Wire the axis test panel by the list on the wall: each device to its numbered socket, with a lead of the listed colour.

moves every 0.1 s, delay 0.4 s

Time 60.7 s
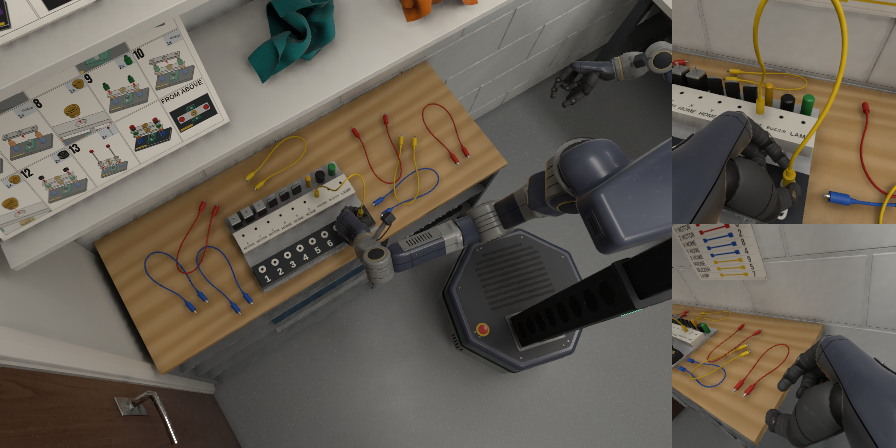C571 R645809442445564446429500571011t515528624i515565626m506543574r490540566l479539560e751803407 L515845376530576558588501453008t515469624i515438625m507455563r490457556l478458551e593814359

L500491499r500501503l500500503
L500492499m500500502r500500502l500500502
Lm500500502
Lr500500502
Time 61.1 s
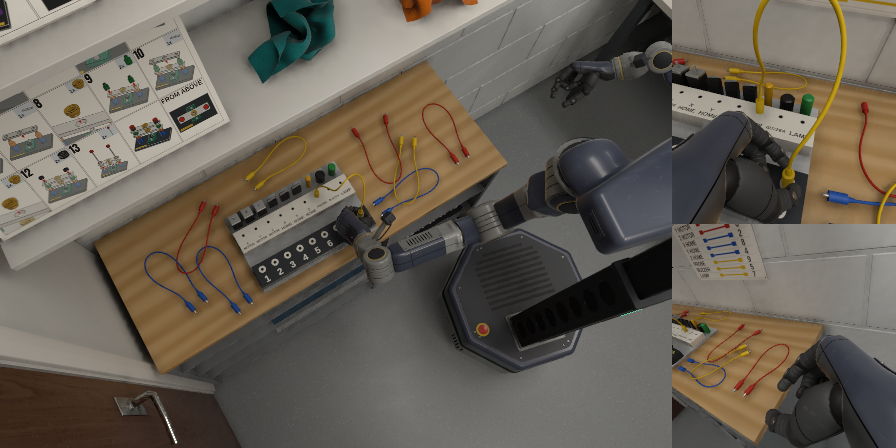C571 R645809442445564446430500571011t515528624i515565626m506543574r490540566l479539560e751803407 L516844376531575558588500453008t514470624i515437626m507457568r490459561l479460555e593814359

L501499499m499500502r500500502l500500501
Lm499500502
Lt501503500i500498500
Ll501501501
Lm500500501
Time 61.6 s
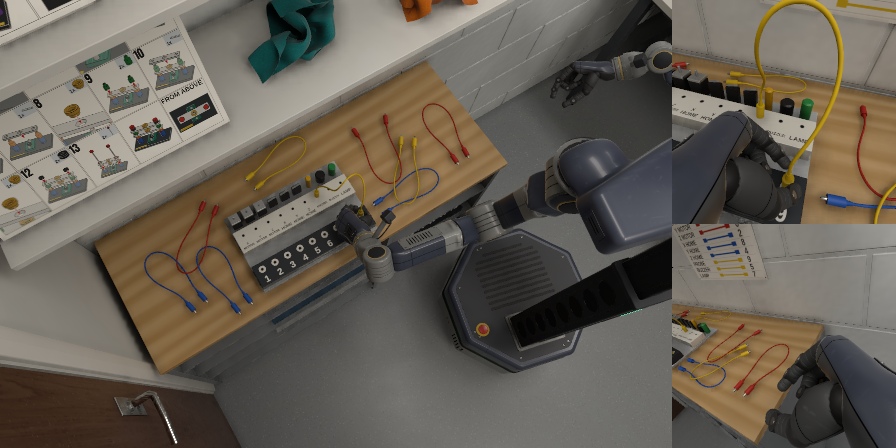C571 R645809442445564446430500571011t515528624i515565626m506543574r490540566l479539560e751803407 L516842376531575558588500453008t514469625i515437626m506457572r490459565l478460558e593814359

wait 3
L501495499
L501486499
L500475500
L500465500
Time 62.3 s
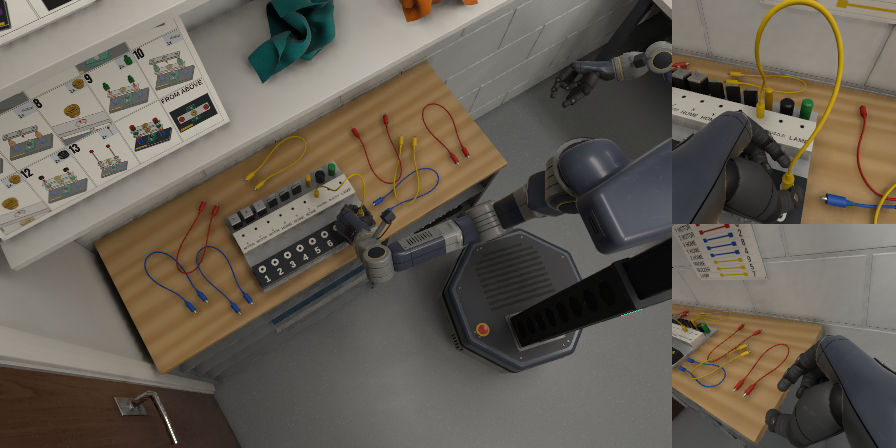C571 R645809442445564446430500571011t515528624i515565626m506543574r490540566l479539560e751803407 L516842376531575558588500453011t515472625i515435626m506457574r490459566l479461560e593814359

L502458497
L505455493
L508454488e486495495
L510456483
